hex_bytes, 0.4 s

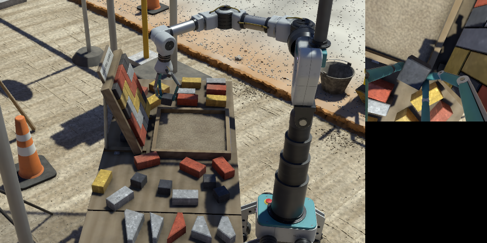R -97 1323 2076, -8 100 0, -98 -8 17, 31, tips 0 -56 200, 5 1 198, -5 1 198. Base. Camera 2288, 0 58 82, 100 0 0

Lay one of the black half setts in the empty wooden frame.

860805800808807763D39800800800800800800800800800800800800
